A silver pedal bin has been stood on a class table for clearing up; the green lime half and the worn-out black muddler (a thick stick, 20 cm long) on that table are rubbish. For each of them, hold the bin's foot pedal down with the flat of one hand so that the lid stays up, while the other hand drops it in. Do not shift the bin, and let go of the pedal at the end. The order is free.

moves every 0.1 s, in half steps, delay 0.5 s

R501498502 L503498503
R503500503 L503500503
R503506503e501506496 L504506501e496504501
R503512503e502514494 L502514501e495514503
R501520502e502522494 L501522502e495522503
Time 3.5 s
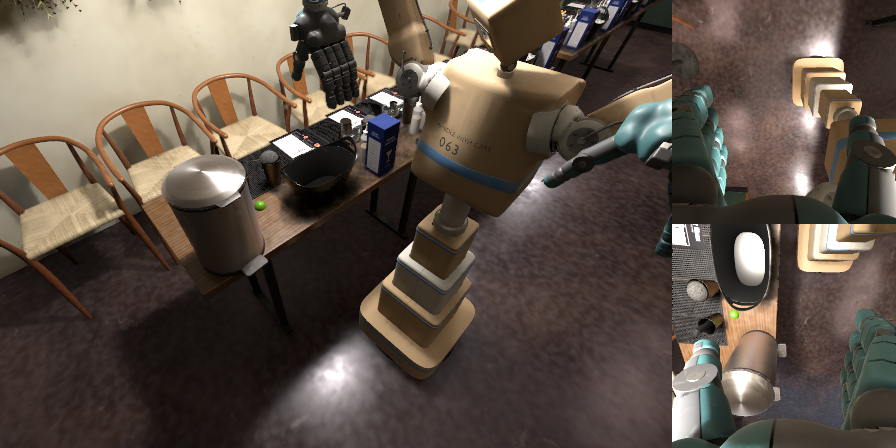C548 R486598468500600501570500428156t500404681i543593684m514593684r486593684l457593684e532535537 L618596349500600499429500571156t500597680i543407683m514407683r486407683l457407683e693537383

R501528502e502528494 L503526503e495528503
R501536502e499536496 L504534501e496536501
R503542503e499540498 L504542501e497542497
R504548501e496544499 L503550503e500544494
R504548501e494542498 L501548502e500544494
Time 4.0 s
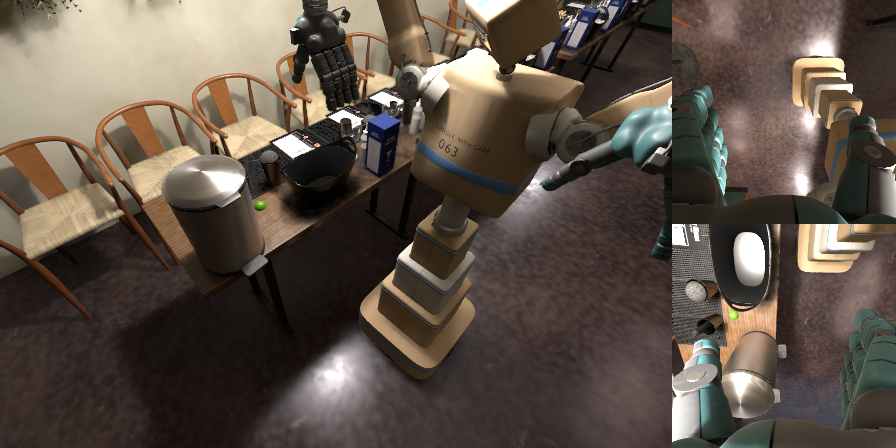C548 R486602468500600501570500428156t500404681i543593684m514593684r486593684l457593684e532538537 L618601349500600500429500571156t500597680i543407683m514407683r486407683l457407683e693540383

R501542502e497540497 L502542501e497540497
R501538502e499540496 L504538501e496538501
R501540502e499540498 L503540503e496540499
R503540503e499540496 L503540503e496540499
R501538502e499540496 L501538502e496540499
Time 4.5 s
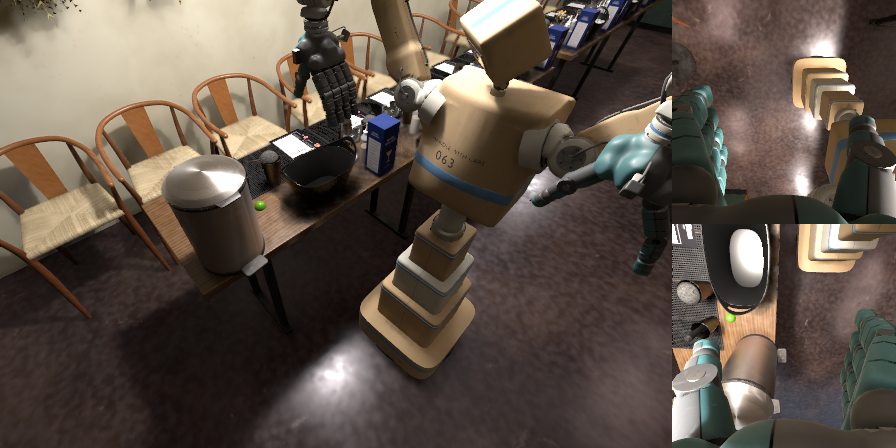C548 R487615468500600501570500428156t500404681i543593684m514593684r486593684l457593684e531549538 L618613349500600500429500571156t500597680i543407683m514407683r486407683l457407683e694552381

R501536502e499540496 L502536501e496538501
R501538502e497542497 L504540501e497540497
R503538503e499540498 L503540503e497542497
R503542503e497542497 L503542503e497542497
R501540502e497542497 L504538501e496540499
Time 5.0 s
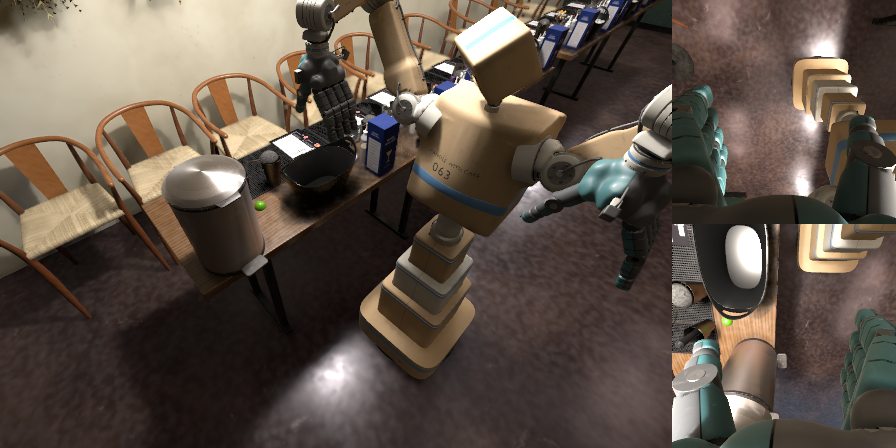C548 R486626468500600501570500428156t500404681i543593684m514593684r486593684l457593684e530561538 L618625349500600499429500571156t500597680i543407683m514407683r486407683l457407683e694564381

R501538502e497540495 L502536501e496540499
R501538502e497540497 L501540502e497542497
R503538503e497542497 L503540503e497542495
R503538503e497542497 L504538501e497542497
R501540502e495542497 L502538501e497542495
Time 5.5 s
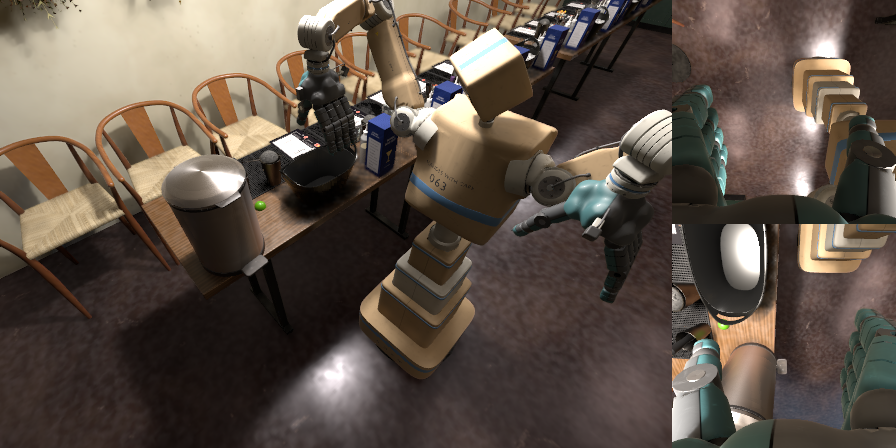C548 R486636468500600501570500428156t500404681i543593684m514593684r486593684l457593684e529573539 L618635349500600500429500571156t500597680i543407683m514407683r486407683l457407683e694576379

R501540502e495542497 L502538501e497542495
R501540502e495542497 L503540503e498544493
R503540503e494544498 L503540503e498546491
R503538503e494544498 L503540503e498546491
R501538502e494544498 L502538501e498544493
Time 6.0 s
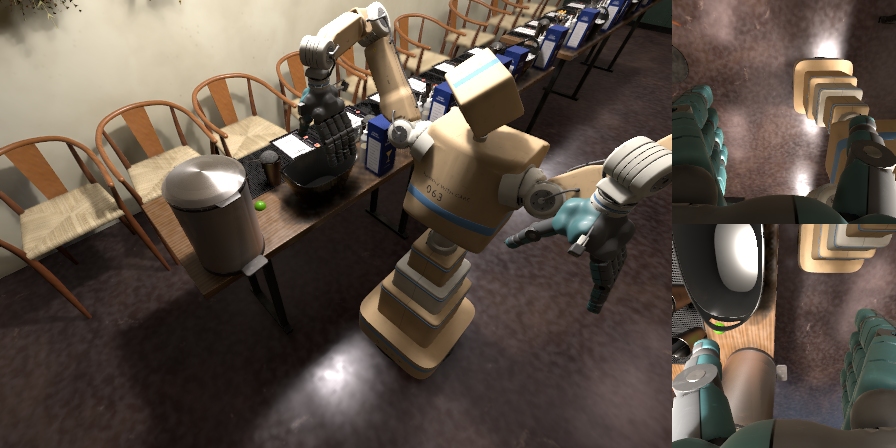C548 R486649468500600501570500428156t500404681i543593684m514593684r486593684l457593684e527586539 L618647349500600499429500571156t500597680i543407683m514407683r486407683l457407683e695589378

R501538502e493544496 L502538501e496544493
R501538502e492544498 L502538501e498546491
R503538503e492546498 L503538503e499548489
R503540503e490548499 L503540503e499550489
R501540502e488550499 L503540503e497550487
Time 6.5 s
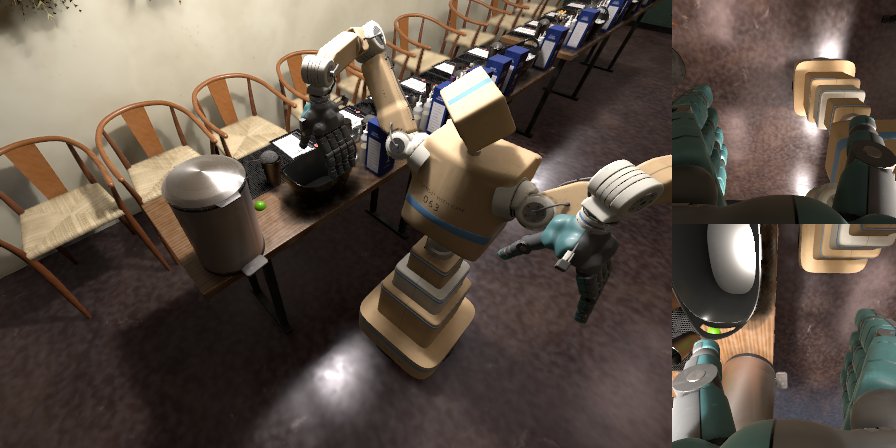C548 R486660468500600501570500428156t500404681i543593684m514593684r486593684l457593684e525599540 L618659349500600499429500571156t500597680i543407683m514407683r486407683l457407683e695602375

R501540502e488550499 L504540501e498550485
R503536503e490548499 L504536501e497550487
R503530503e495544497 L503530503e495544495
R503520503e497534495 L503520503e496532499
R503512505e499520496 L503512503e496520499
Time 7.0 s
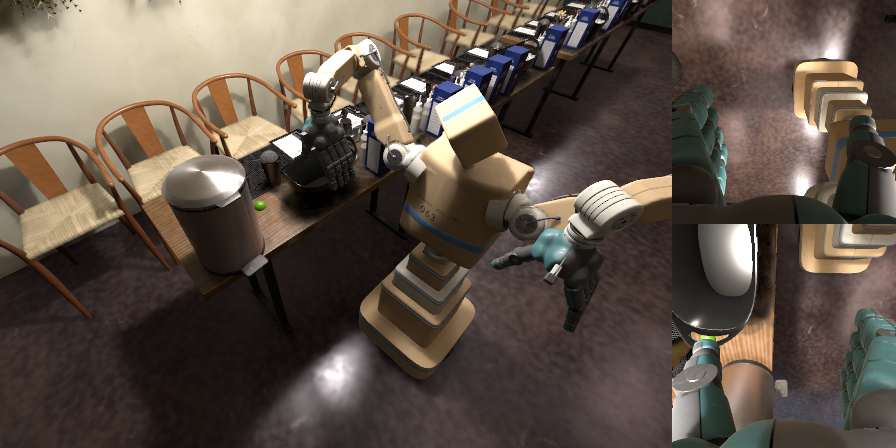C548 R486670468500600500570500428156t500404681i543593684m514593684r486593684l457593684e522613542 L618669349500600499429500571156t500597680i543407683m514407683r486407683l457407683e696617371

L503506503
L504502501
hold
hold
hold
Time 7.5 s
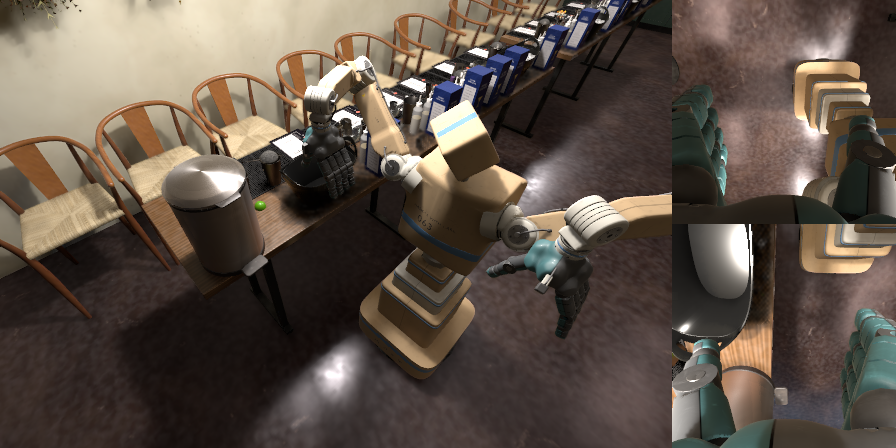C548 R486677468500600500570500428156t500404681i543593684m514593684r486593684l457593684e520625542 L618676349499600499429500571156t500597680i543407683m514407683r486407683l457407683e696628369

hold
R503500503 Lt500489505i500506503m500506503r500506503l500506503
Lt500454514i500522509m500522509r500522509l500522509
Lt500412510i500549513m500549513r500549513l500549513
R501498502 Lt500380488i500572508m500572508r500572508l500572508
Lt500389470i500552504m500552504r500552504l500552504
Li500528500m500528500r500528500l500528500
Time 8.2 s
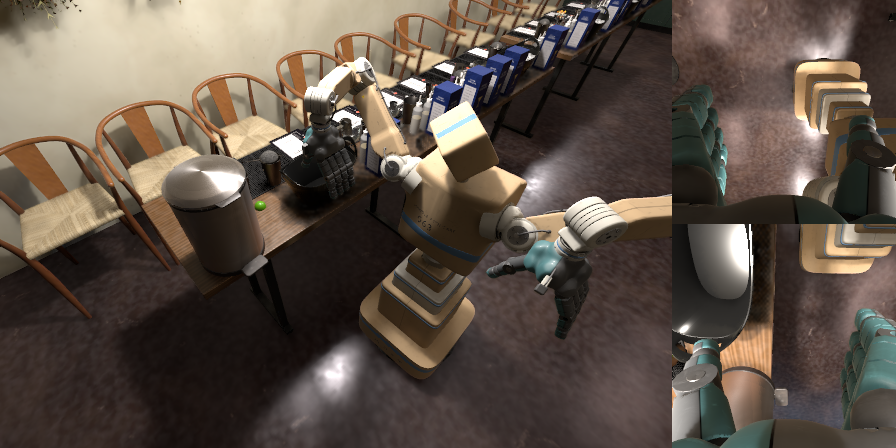C548 R486678468500600501570500428156t500404681i543593684m514593684r486593684l457593684e519625542 L618676349500600500429500571156t500595681i543408684m514408684r486408684l457408684e696628369

Li500509499m500509499r500509499l500509499
Lt500468480i500514498m500512498r500512498l500514498
Rt500501500i500499500m500499500r500499500l500499500 Lt500471480m500506499r500506499l500514498
Rt500506500i500494500m500494500r500494500l500494500 L501504504504496501500t500470479m500512499r500512499
Rt500511500i500488500m500488500r500488500l500488500 L498510508509488505500t500472480i500514498
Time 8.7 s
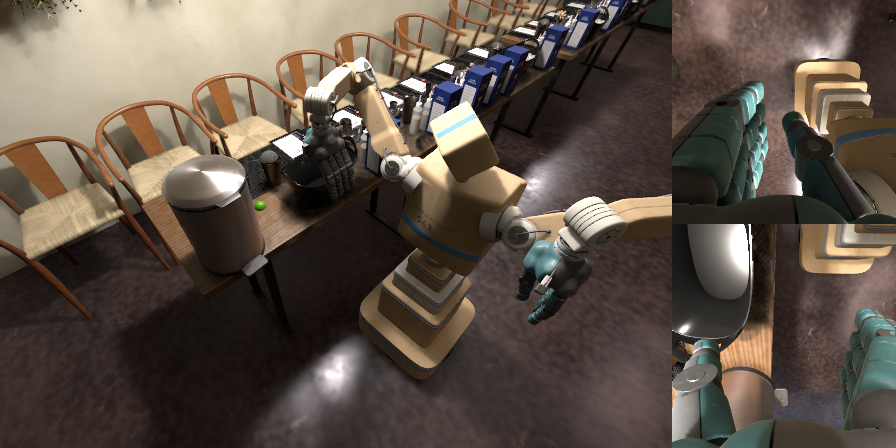C548 R486678468500600501570500428156t500404681i543593684m514593684r486593684l457593684e519625542 L618676349500600500429500571000t500485683i543472697m514472697r486472697l457472697e696628369

Rt500511500i500489500m500489500r500489500l500489500 L494516509517482507500t500471479m500511499r500511499
Rt500510499i500489499m500489499r500489499l500489499 L491518510521478506500t500470478m500508499r500508499
Rt500509499i500489500m500489500r500489500l500489500 L489520511523476506500t500470477m500508499r500508499
Rt500509499i500489500m500489500r500489500l500489500 L486518513521476506500
Rt500510499i500488500m500488500r500488500l500488500 L485518510520478503500t500471477m500507499r500507499
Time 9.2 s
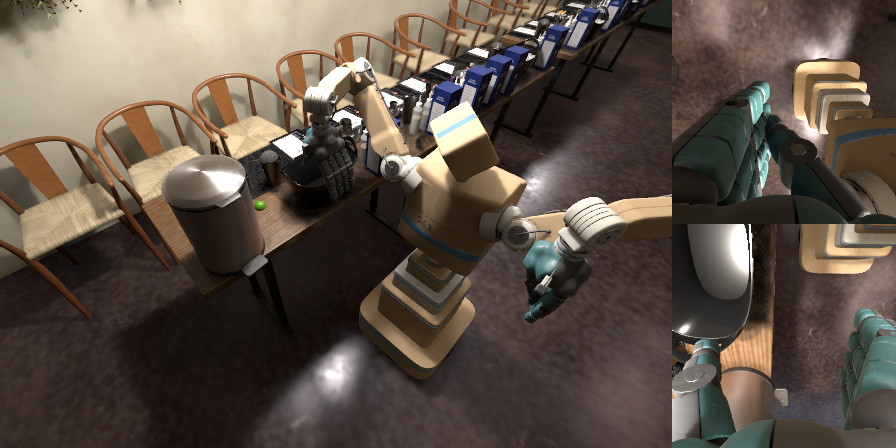C548 R486678468500600500570500428151t500409681i543587684m514587684r486587684l457587684e519625542 L617677350498600503427497568000t500484683i543472697m514472697r486472697l457472697e697631365

Rt500511500i500489500m500489500r500489500l500489500 L484514512518480501500t500468474
Rt500511500i500489500m500489500r500489500l500489500 L480514513520478501500t500470475m500511499r500511499e473570439
Rt500511500i500490500m500490500r500490500l500490500 L465516515527472501500t500475479m500510499r500510499
R498498501t500511500i500496500m500496500r500496500l500496500 L444520516533466501500t500473478m500508499r500508499
R481498503501494498500t500504500i500501500m500501500r500501500l500501500 L431518517536462495500t500471476m500510499r500510499
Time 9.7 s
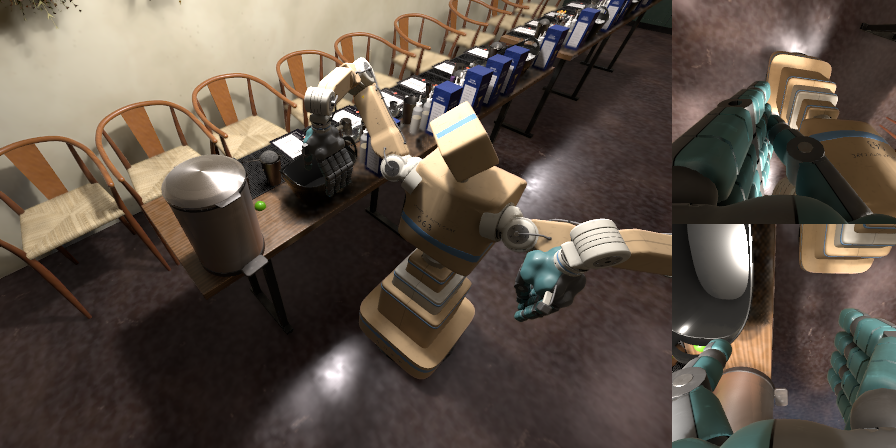C548 R486678467500600500570500428119t500424681i543569684m514569684r486569684l457569684e519626543 L613683352491597521415481549000t500485683i543473697m514473697r486473697l457473697e695649346

R461498512502486499500t500507500i500496500m500496500r500496500l500496500 L426514522535464493500t500473478m500510499r500510499
R441498519502478499500t500503500i500497500m500497500r500497500l500497500 L417512523536464491500t500471476
R430496523501474496500t500506500i500498500m500498500r500498500l500498500 L409508523538462489500
R425498525501472496500t500517499i500493500m500493500r500493500l500493500 L403506522539462488500
R425498525502472499500t500501500i500499500m500499500r500499500l500499500 L397506520539464486500
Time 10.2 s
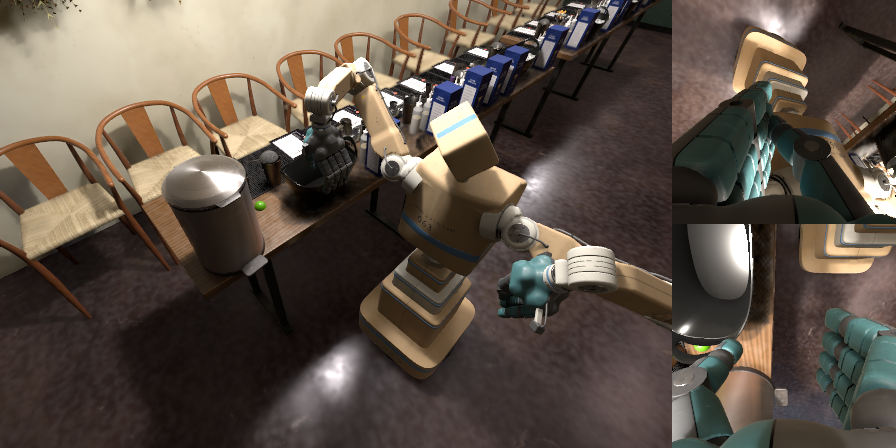C548 R485678468500600501571500429095t500437681i543558684m514558684r486558684l457558684e519626542 L600687356482589542405473517000t500487682i543475697m514475697r486475697l457475697e679677325

R427498526502474501500t500498500i500501500m500501500r500501500l500501500 L393506521538466483500
R429498526501474502500 L389504520536466481500
R431500527499474502500 L383502518537466479500
R433500527499474502500 L379502517537466479500
R432502529499472502500 L377502517535466476500
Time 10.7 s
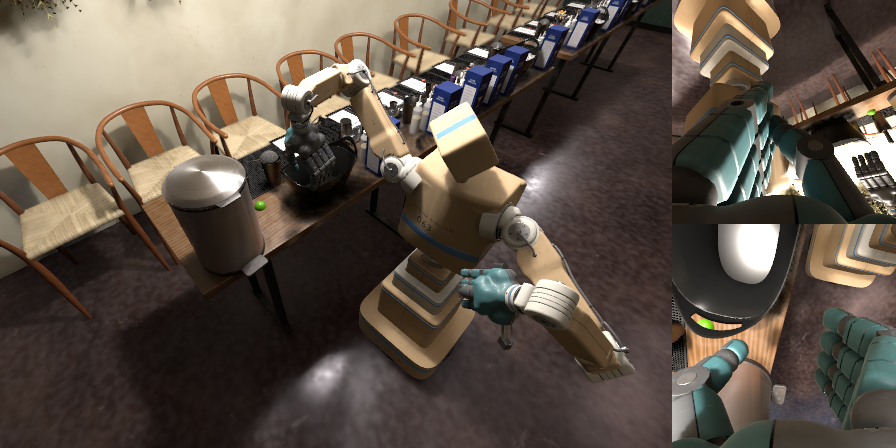C548 R466678473504600502586498448080t500447680i543553684m514553684r486553684l457553684e514625536 L574690361473573563404485477000t500488681i543476697m514476697r486476697l457476697e646705318

R434502530501472504500 L376502516536468474500
R434504530501472504500 L374502514534470474500
R436506530499472504500 L376502514534472474500
R438512531499472504500 L376502514534470474500
R437518533498472506500 L374502514532470473500
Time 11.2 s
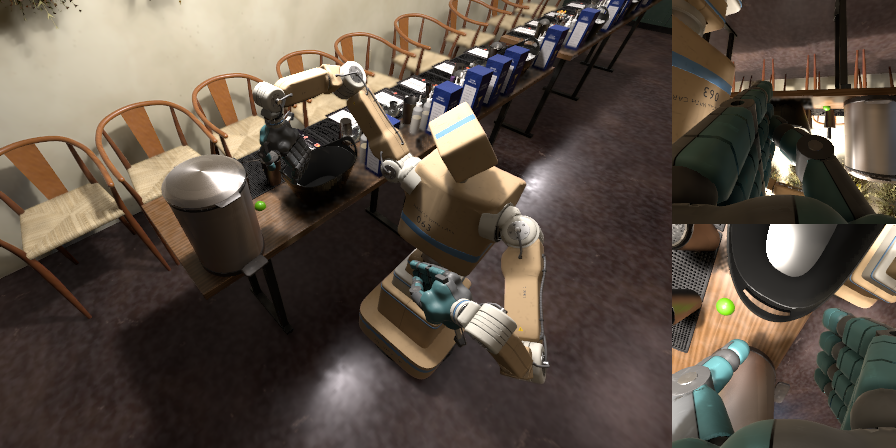C548 R446679480505600503596496471087t500442681i543555684m514555684r486555684l457555684e509623529 L542691366466555576416518450000t500487681i543476697m514476697r486476697l457476697e613722327

R440532530498468508500 L374502514532472473500
R445544527498466508500 L376502514532472473500
R456560519498468506500 L376502514532470473500
R470572513497472505500 L376502514532470473500
R486582507497474505500 L376502516533470471500
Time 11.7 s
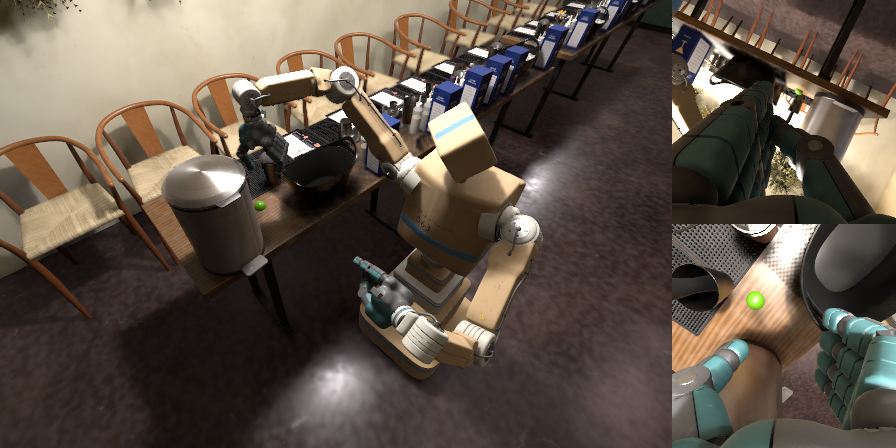C548 R429682488503600503600497495087t500442681i543555684m514555684r486555684l457555684e503625520 L510692371459540582436552443000t500487681i543476697m514476697r486476697l457476697e589725342

R497584503499478504500 L377502519533468471500t500470477
R508584502499482502500 L379502519533466471500
R516582502499486502500 L381502518533466471500
R520568503498492501500 L389502520532466473500
R520552503498496499500 L401502521529468477500
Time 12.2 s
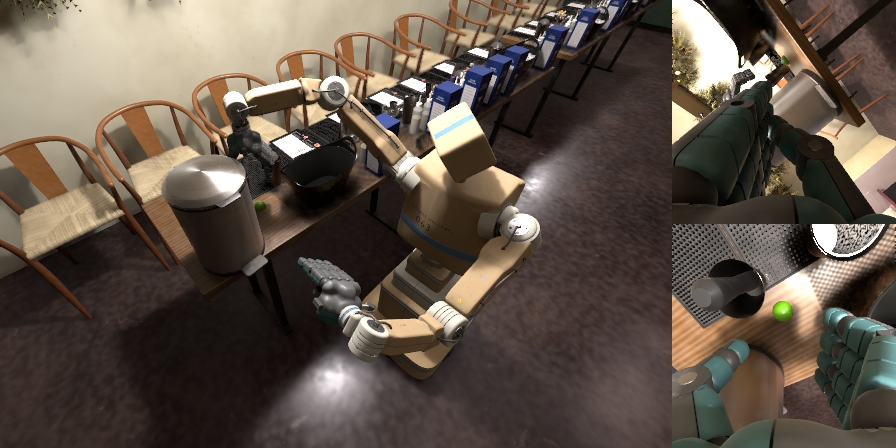C548 R416698493499600500597501524087t500442681i543555684m514555684r486555684l457555684e496631521 L475693376449527582467582453000t500487681i543476697m514476697r486476697l457476697e573717354

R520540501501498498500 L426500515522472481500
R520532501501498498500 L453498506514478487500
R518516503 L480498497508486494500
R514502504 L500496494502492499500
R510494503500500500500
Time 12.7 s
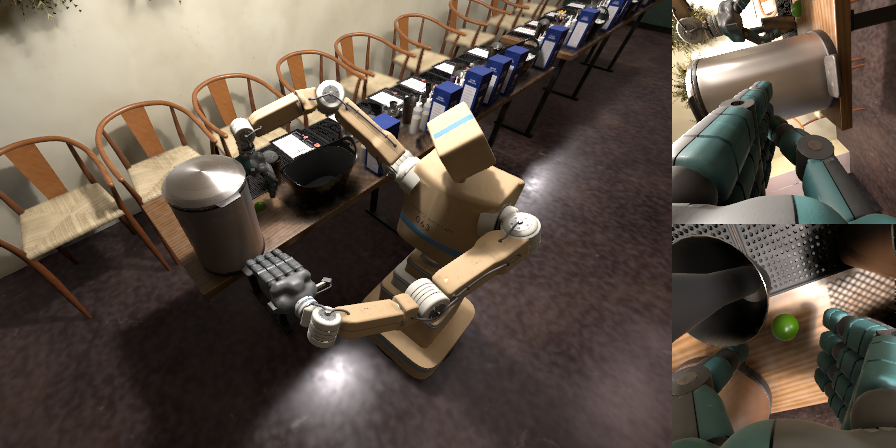C548 R417722493498600499593502537087t500442681i543555684m514555684r486555684l457555684e494637527 L439694384434518573505598480000t500487681i543476697m514476697r486476697l457476697e560702365

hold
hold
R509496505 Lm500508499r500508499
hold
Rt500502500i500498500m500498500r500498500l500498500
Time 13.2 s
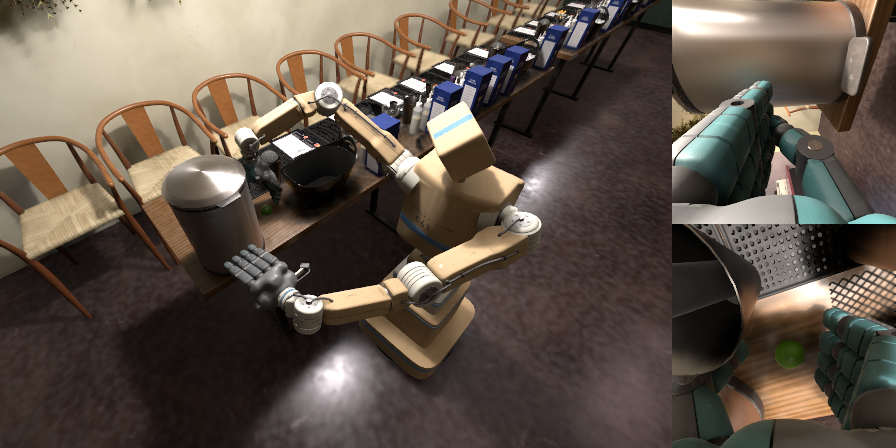C548 R418727493499600499592501538087t500442681i543555684m514555684r486555684l457555684e494638528 L431694385428518567513598488000t500487681i543476697m514476697r486476697l457476697e558696368

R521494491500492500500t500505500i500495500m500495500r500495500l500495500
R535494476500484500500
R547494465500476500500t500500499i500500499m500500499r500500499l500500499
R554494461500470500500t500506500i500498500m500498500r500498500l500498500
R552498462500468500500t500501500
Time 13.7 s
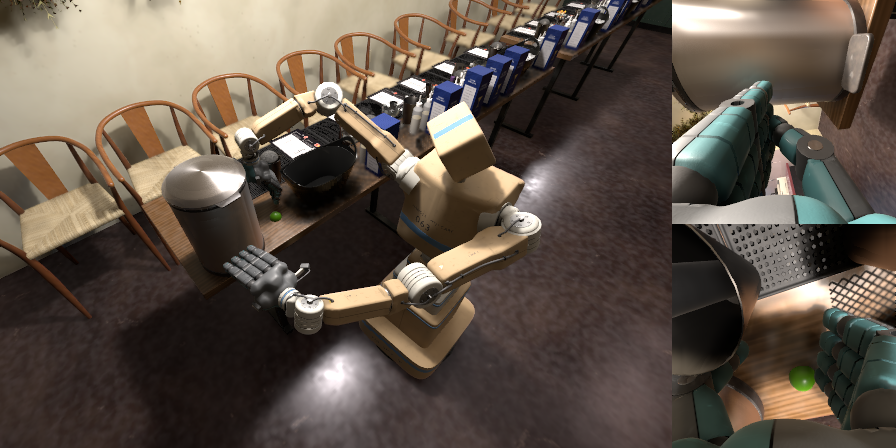C548 R418727493499600499592501538087t500442681i543555684m514555684r486555684l457555684e494638528 L431694385427518567513598488000t500487681i543476697m514476697r486476697l457476697e558697368

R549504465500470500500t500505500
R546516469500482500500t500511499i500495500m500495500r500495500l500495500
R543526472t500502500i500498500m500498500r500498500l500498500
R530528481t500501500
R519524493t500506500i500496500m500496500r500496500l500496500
